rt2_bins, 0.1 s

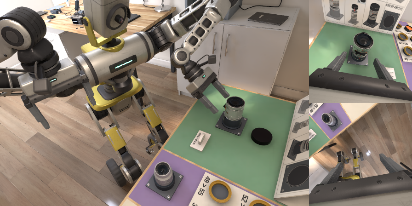R 315 -252 1055, 0 0 -100, 0 -100 0, 110. L 424 191 883, 73 22 -64, 28 -96 0, 82. Base. Camera 751 -255 1376, -65 37 -66, 58 81 -12

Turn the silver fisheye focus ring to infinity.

0 128 128 128 128 128 128 0 134 131 128 128 128 120 73 128 128 128
